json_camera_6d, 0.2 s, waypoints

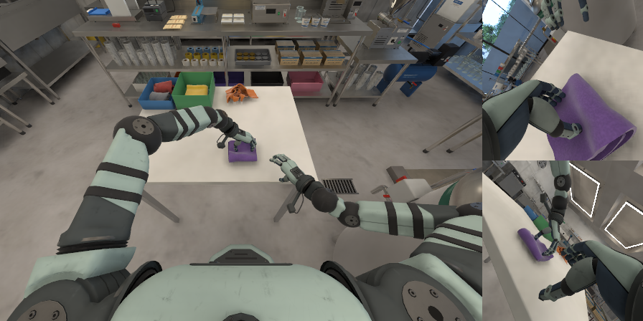R 139 36 621, -31 2 95, -40 -91 -11, 74, tips 12 -4 105, 18 82 105, 3 82 105, -10 83 103. L 15 -50 735, 0 56 83, -100 7 -5, 56, tips 12 -5 104, 17 -74 105, 3 -74 105, -11 -74 102. Base. Head 0 56. Camera 1409, 0 -56 -83
{"right": {"position": [0.139, 0.036, 0.621], "rotation": [-0.863, 0.414, -0.289, -0.400, -0.910, -0.108], "gripper": 0.074, "thumb": [0.012, -0.004, 0.105], "index": [0.018, 0.082, 0.105], "middle": [0.003, 0.082, 0.105], "ring": [-0.010, 0.083, 0.103]}, "left": {"position": [0.015, -0.050, 0.735], "rotation": [0.083, 0.824, -0.561, -0.997, 0.069, -0.047], "gripper": 0.056, "thumb": [0.012, -0.005, 0.104], "index": [0.017, -0.074, 0.105], "middle": [0.003, -0.074, 0.105], "ring": [-0.011, -0.074, 0.102]}, "base": [0.000, 0.000, 0.000], "head": [0.000, 0.976]}

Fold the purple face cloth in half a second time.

{"right": {"position": [0.139, 0.036, 0.621], "rotation": [-0.863, 0.414, -0.289, -0.400, -0.910, -0.108], "gripper": 0.074, "thumb": [0.013, -0.004, 0.105], "index": [0.018, 0.082, 0.105], "middle": [0.003, 0.082, 0.105], "ring": [-0.010, 0.082, 0.103]}, "left": {"position": [0.015, -0.042, 0.731], "rotation": [0.210, 0.808, -0.551, -0.978, 0.174, -0.118], "gripper": 0.059, "thumb": [0.013, -0.003, 0.105], "index": [0.017, -0.074, 0.105], "middle": [0.003, -0.075, 0.105], "ring": [-0.011, -0.074, 0.102]}, "base": [0.000, 0.000, 0.000], "head": [0.000, 0.976]}
